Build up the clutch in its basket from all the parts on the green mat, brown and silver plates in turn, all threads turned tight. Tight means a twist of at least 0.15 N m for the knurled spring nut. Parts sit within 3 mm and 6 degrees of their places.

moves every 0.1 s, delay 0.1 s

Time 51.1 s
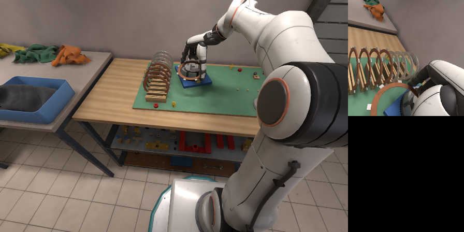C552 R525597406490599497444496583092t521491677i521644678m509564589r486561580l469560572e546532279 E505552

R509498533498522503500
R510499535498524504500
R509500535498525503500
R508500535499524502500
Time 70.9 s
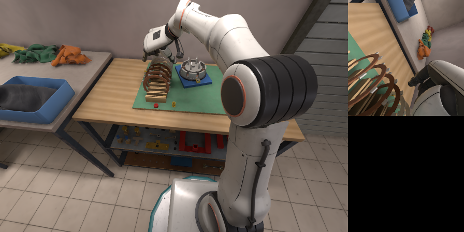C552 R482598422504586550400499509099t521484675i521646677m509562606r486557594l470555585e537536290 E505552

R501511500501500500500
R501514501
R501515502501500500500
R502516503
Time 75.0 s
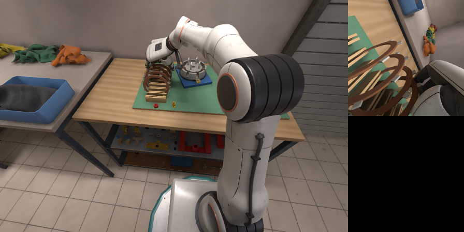C552 R482610426504585552400499509087t521493677i521638679m509564589r486561580l469560572e536537294 E505552

R501498499
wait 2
Rt500509502i501492502
Rt499500500i500499500
Rt500499500i500501500
Rt500499500
Rt501499500i500501500
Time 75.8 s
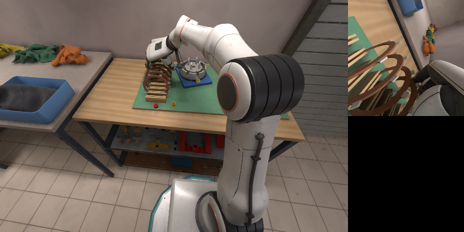C552 R482610426504586552400499509090t521491677i521640678m509564589r486561580l469560572e536537294 E505552

Rt500498499i500502499
Rt500495498i500506498m500498506r500499502l501498504
Rt500495498i500507498m500497510r500497509l500498504
Rt500495499m500498511l501497508
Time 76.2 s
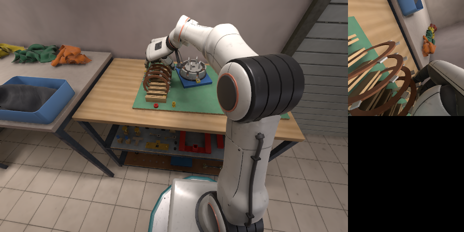C552 R482610426504586552400499509096t521487676i521646677m509562595r486559583l469558575e536537294 E505552

Rm500500508r500499504l500499505
Rm500501505r500500503l500500504
Rm500500503r500500503l501500502
Rm500500502r500499504l501500502
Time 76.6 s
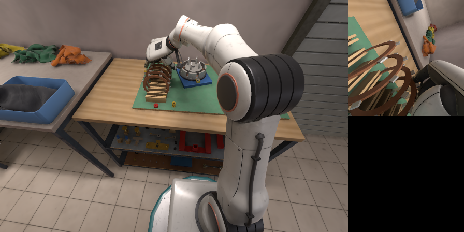C552 R482610426504586552400499509100t521484675i521648676m509562604r486558589l469557581e536537294 E505552

Rr500500503l501500502
Rr500500503l500500502
Rl500499502
hold
Rl501499501
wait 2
R501499498
R501501498501500500500
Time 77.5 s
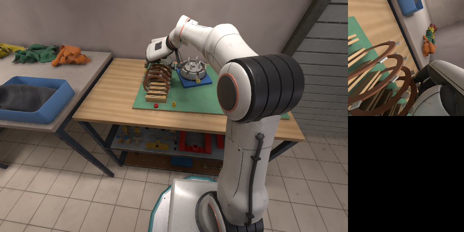C552 R482610426504586552400499509099t521484675i521648676m509562605r486557594l470555585e536537294 E505552

R500503497503500500500
R500504496503500499500
R501503497502500499500
R501502498502500500500
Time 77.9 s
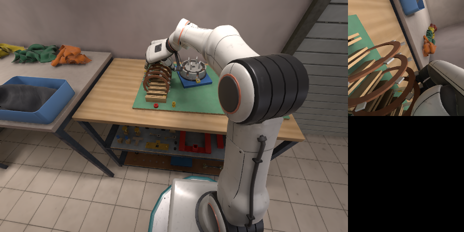C552 R482611425505584554400499509099t521484675i521648676m509562605r486557594l470555585e536536292 E505552

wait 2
R501499499
hold
Rt500503501i500498501
Rt500505501i500496501
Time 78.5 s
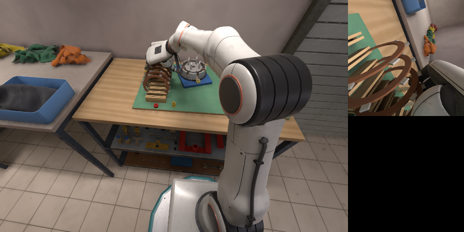C552 R482612425505583555400499509099t521484675i521648676m509562605r486557594l470555585e536536291 E505552

hold
Rt500505501
Rt499506500i500503499
Rt500508502i500498501m500500499r500500499l500500499
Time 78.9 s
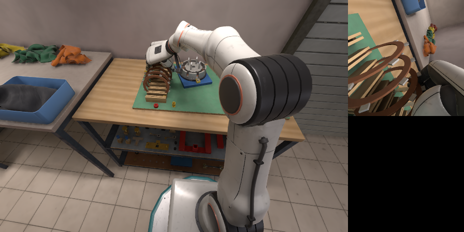C552 R482612425505583555400499509091t521490676i521641678m509562605r486557594l470555585e536536292 E505552

Rt500513503i500490503m500500496r500500496l501500496
Rt501517504i501482504m500500495
Rm500500495r500500496l501501496
Rt501518502m500500496r500500496l501501496
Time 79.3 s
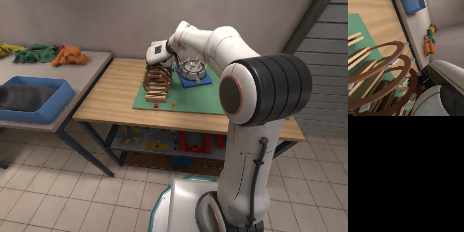C552 R482612425505583555400499509088t521492677i521640679m509562601r486557590l470555581e536536291 E505552

Ri500484503m500500496r500500496
Rm500500496r500501496l500501497
Rm500500496r500501496l500501497
Rm500500496r500501496l500501497
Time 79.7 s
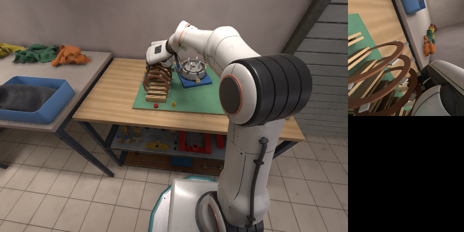C552 R482612425505583555400499509087t521493677i521640679m509562595r486557585l470557577e536536292 E505552

Rm500500496r499501496l500501497
hold
R501499499t502516503m500501497r499502498l500501498
R501497499
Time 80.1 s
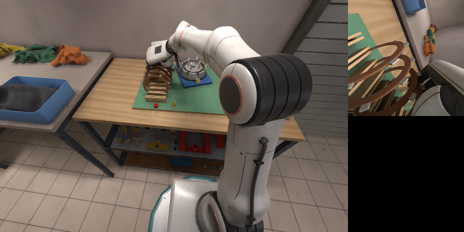C552 R482612425505583555400499509087t521493677i521641679m509562591r486558581l469558573e536536291 E505552

R501495499
R500494499m500501500r500502499
R500493499
R500493499
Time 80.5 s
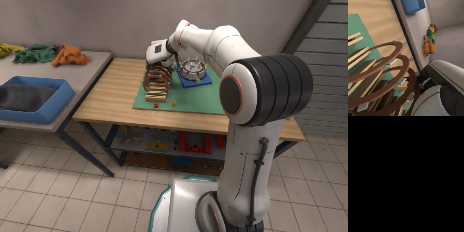C552 R482610425505583555400499509088t522493677i521640679m509564589r486560580l469559572e536536291 E505552

R501494499
R501495499t499517502
R501496499
hold
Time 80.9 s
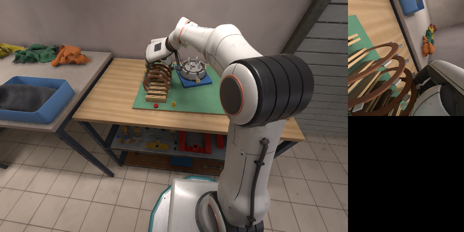C552 R482609425505583555400499509088t522493677i521640679m509564589r486561580l469559572e536536291 E505552

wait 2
R501497499
R501495499
R501491498
R501488498
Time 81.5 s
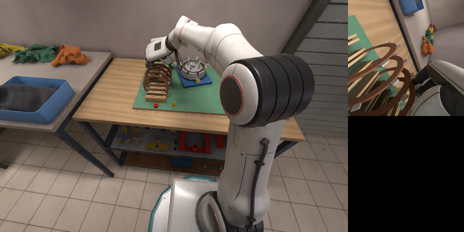C552 R482607425505583555400499509088t522493677i521640679m509564589r486561580l469559572e536536291 E505552

R502484499
R505482499
R512479498
R518477497
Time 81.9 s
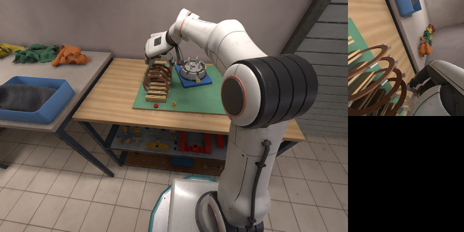C552 R483602425505583556400499509088t522493677i521640679m509564589r486561580l469559572e537535290 E505552

R524475497
R529475497499501501500
R531478498496503503500
R529481501493505506500
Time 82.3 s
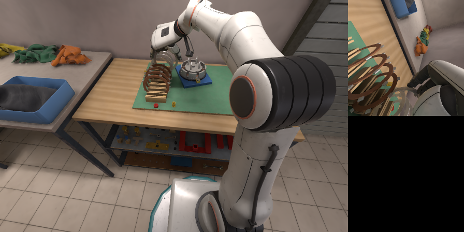C552 R493592424504583555400499510088t522493677i521640679m509564589r486561580l469559572e540534287 E505552

R526488505489508509500
R524493508485511512500
R522497510483512514500
R521498511482513515500
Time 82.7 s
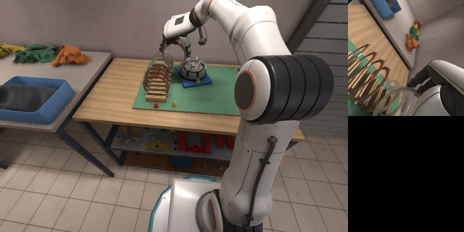C552 R504587425498591541403488522088t522493677i521640679m509564589r486561580l469559572e543536293 E505552

R521499511482514516500
R521500511482514516500
R521500511482514516500
R521501510482514516500
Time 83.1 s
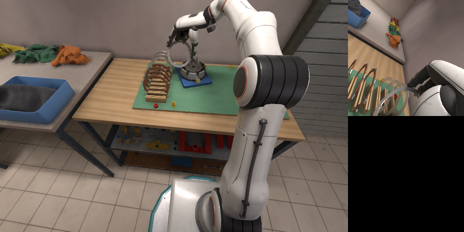C552 R509583433478597513417475550088t522493677i521640679m509564589r486561580l469559572e546542312 E505552

R521503509483513516500
R522505510483513515500
R521508510483514515500
R521510509483514516500
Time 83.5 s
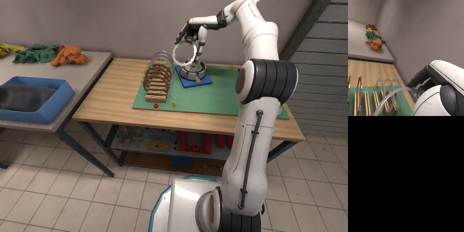C552 R517585437456590493436474573088t521493677i521640679m509564589r486561580l469559572e553549320 E505552

R521512508483513516500
R521513508483513515500
R520514508483514515500t500512501i500491501
R519514507484513515500t500506500i500497500
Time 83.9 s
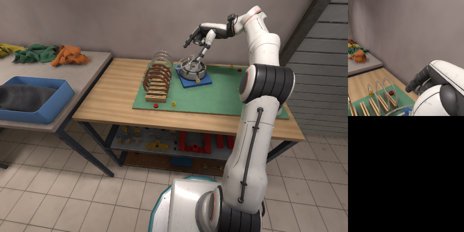C552 R524589440437575483456482588066t522508679i521625682m509564589r486561580l469559572e558554323 E505552

R517515506486511513500t500487497i500516496m500498516r500496514l501497512
R513516504488510510500t500489497i500514496
R509513502492507506500t500493498i500509497
Rt500503499i500498499l500500503
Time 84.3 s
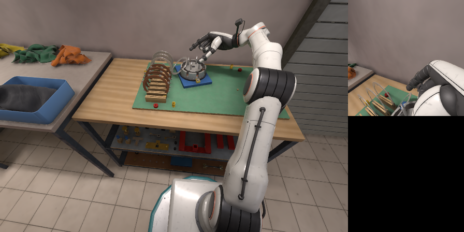C552 R531596443419555481476497597076t521501677i521636678m509562604r486557593l470556583e562558325 E505552

R500500499500500500500t500506500i500495500m500500501
Rt500506500i500495500
Rt500506500i500494500
R500499499500500500500t500505500i500495500
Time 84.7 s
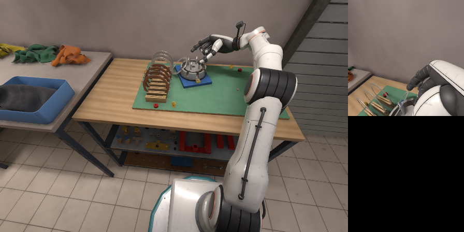C552 R531597443418554481477498597068t522507676i521631678m509562605r486557594l470556585e563558325 E505552

Rt500505500i500495500
Rt500505500i500495500
R500498499t500494500i500502500
R500497499t500486500i500509500
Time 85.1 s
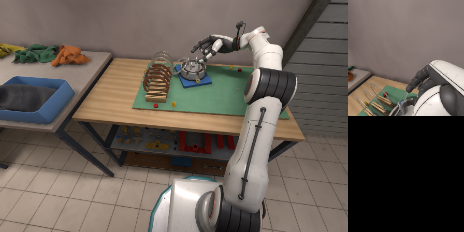C552 R531597443418554481477498597058t522514676i522624678m509562605r486557594l470556585e563558325 E505552

R500494499t500482500i500515500
R500490499t500484500i500511501
R500488499t500486499i500510499
R500487499i500507498
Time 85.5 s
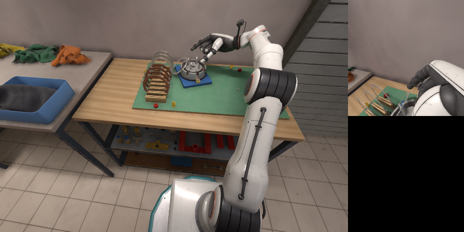C552 R531594443418554481477498597088t521492677i521641679m509562605r486557594l470556585e563558325 E505552

R500488499
R500490499i500507498
R500493499
hold
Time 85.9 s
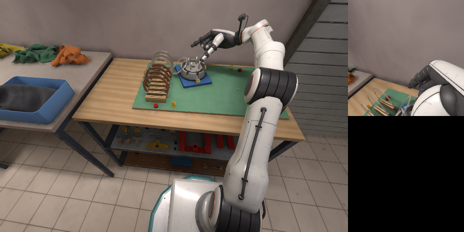C552 R532590443418554481477498597095t521486676i521641678m509562605r486557594l470556585e562557325 E505552

hold
hold
R498499500501501497500t500499500i500502500
R495498500501502494500
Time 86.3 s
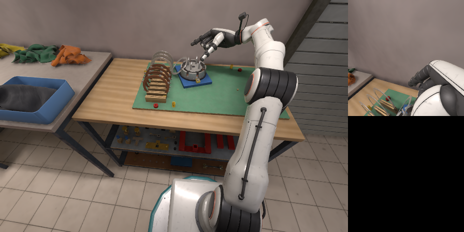C552 R531590443419556482477498597098t521485676i521647677m509562605r486557594l470556585e562557324 E505552

R490496500502504489500t500499500
R486496501503506483500
R482495502503507478500
R479496503504508476500
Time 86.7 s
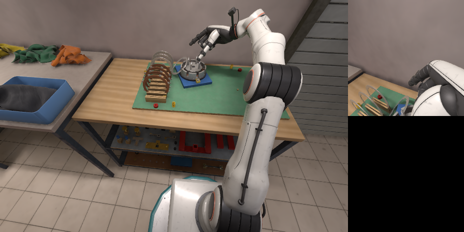C552 R526589445433573490485500599099t521485675i521648676m509562605r486557594l470556585e555548318 E505552

R478495503504509474500
R478495502504509474500
R478496503505508474500
R478497503505508474500
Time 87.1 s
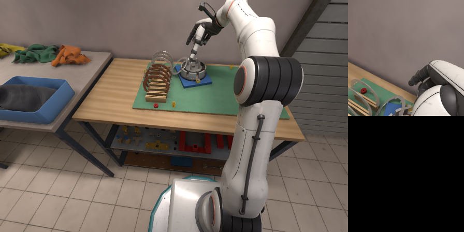C552 R519589447464593501497498600099t521484675i521648676m509562605r486557594l470556585e543541310 E505552

R477497504505508475500
R478498504504508476500
R480500504504507477500
R481503503504507479500
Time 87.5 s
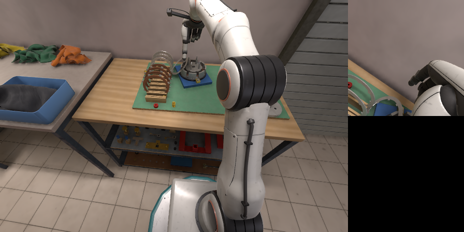C552 R511589450499600509507491599099t521484675i521648676m509562605r486557594l470556585e533540309 E505552

R485507503503505484500
R487512502502503489500
R492517501501502494500
R494518500
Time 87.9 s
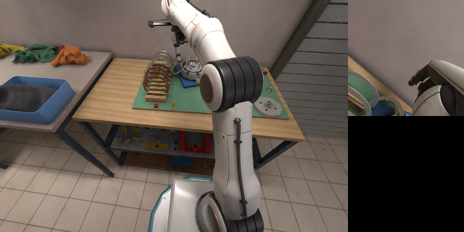C552 R506594451516598512511486598099t521484675i521648676m509562605r486557594l470556585e527542310 E505552

R496518500
R496516500
R497512499
R499506499
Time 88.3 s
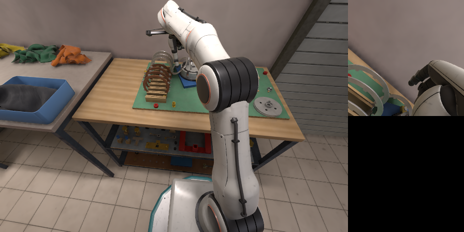C552 R504602451517598512511486598099t521484675i521648676m509562605r486557594l470556585e526543311 E505552

R500502499
hold
hold
hold
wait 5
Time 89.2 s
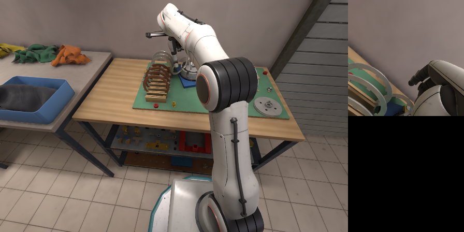C552 R504603451517598512511486598099t521484675i521648676m509562605r486557594l470556585e526543311 E505552

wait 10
R501500498501501500500
R501503498503503499500
R502506498504504499500
R503509498504505499500
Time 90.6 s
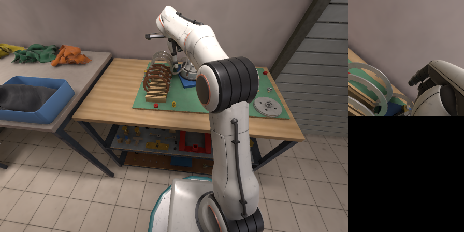C552 R504604451518597514514483598099t521484675i521648676m509562605r486557594l470556585e525542310 E505552

R503510498504504499500
R503511499504503499500
R503511500
R503511501
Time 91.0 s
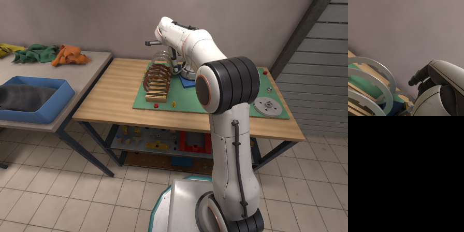C552 R505609451520596519519477596099t521484675i521648676m509562605r486557594l470556585e525541309 E505552

R504511502
R504511501
R503510501
R502508501
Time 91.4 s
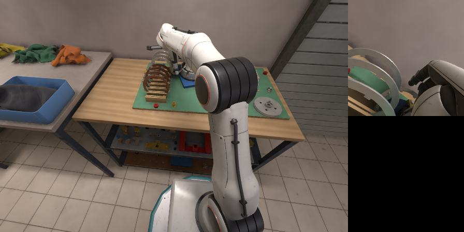C552 R506614452520596519519478596099t521484675i521648676m509562605r486557594l470556585e525542310 E505552

R502507501
R502504500
R502502499
R501500499
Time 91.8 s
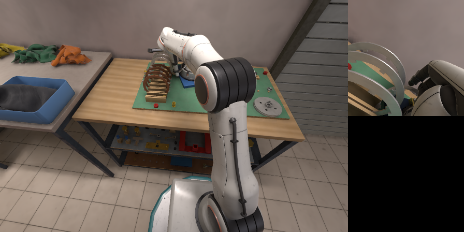C552 R507617453520596519519478596099t521484675i521648676m509562605r486557594l470556585e525543311 E505552

hold
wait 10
Rt500503501i500498501
Rt500510501i500488502
Rt500509501i500489502
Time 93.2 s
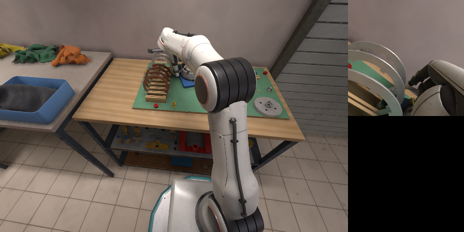C552 R507617453520596519519477596093t521488676i521644678m509562605r486557594l470556585e525543311 E505552

Rt500503501i500496501
Rt500507502i500494502m500500499r500500499l501500499
Rt500514503i500488503m500499495r500500496l501500496
Rt500518503i500483503
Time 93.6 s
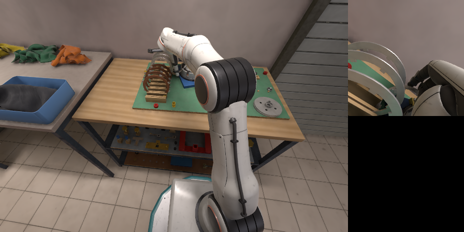C552 R507617453520596519519477596091t522490676i521642678m509561604r486557592l470556583e525543311 E505552

Rm500500495r500500496l501501496
Rm500500495r500500496l501501496
Ri500484503r500501496
Rm500500496r500501496l500501497
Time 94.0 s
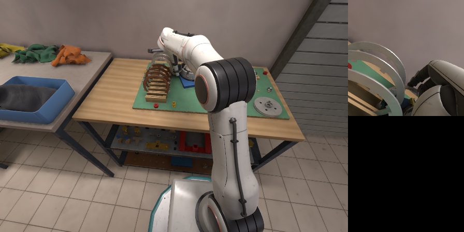C552 R507617453520596519519477596090t521490676i521641678m509561597r486557587l470557578e525543311 E505552

Rm500500496r500501496l500501497
Rm500500496r500501496l500501497
Rm500501496r500501496l500501497
hold
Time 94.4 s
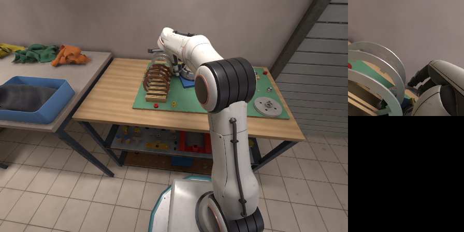C552 R507617453520596519519477596090t521490677i521641678m509562592r486558582l470558574e525543311 E505552

R501497499m500502498r499502498l500501498
R501496499
R501494500500500499500
R500493500500500498500m500501499r500502499
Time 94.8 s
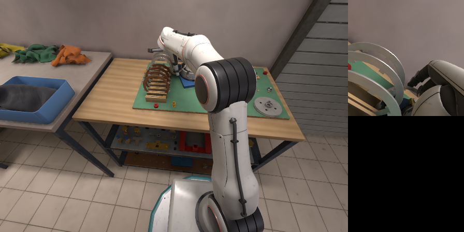C552 R507616453521596519518477596091t522490677i521641678m509563590r486560580l469559572e525543311 E505552

R499492499
R500492498500500498500
R500492498500500496500
R500493498500500495500
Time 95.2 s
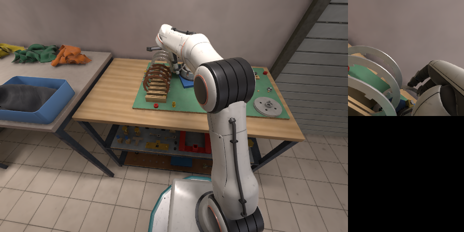C552 R507614453523595519518477596091t522490677i521641678m509564589r486561579l469559572e524543311 E505552

R500493498500500495500
R500493499499500496500
R500495499499500496500
R500497498
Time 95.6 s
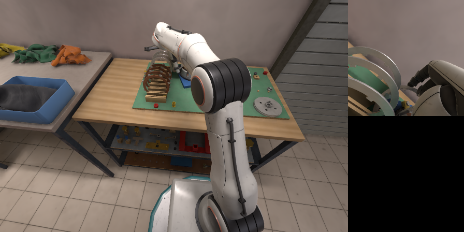C552 R507611453530594518516477596091t522490677i521641678m509564589r486561579l469559572e523543311 E505552

hold
R501498499
hold
hold
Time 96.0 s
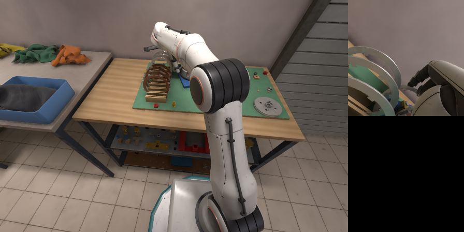C552 R507611452531593518516477596091t522490677i521641678m509564589r486561579l469559572e522544311 E505552

R501498499
R502497499
R502495499
R503493499500500499500
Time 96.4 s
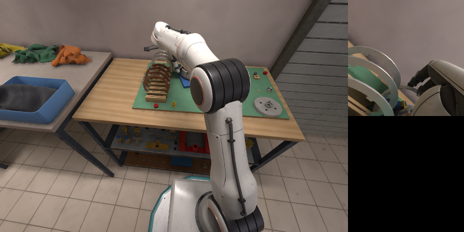C552 R507611452531593518516477596091t522490677i521641678m509564589r486561579l469559572e522544311 E505552

R503491498
R504490498
R505489498
R506488499500500501500
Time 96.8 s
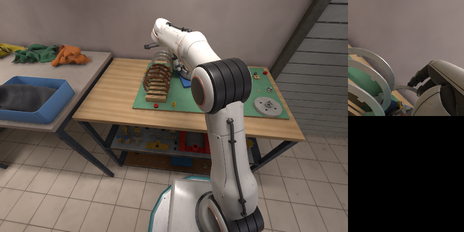C552 R509607452532593518516476596091t522490677i521641678m509564589r486561579l469559572e523543311 E505552

R506487499501500503500
R508487499501500503500
R509486499500500504500
R510485499500500505500
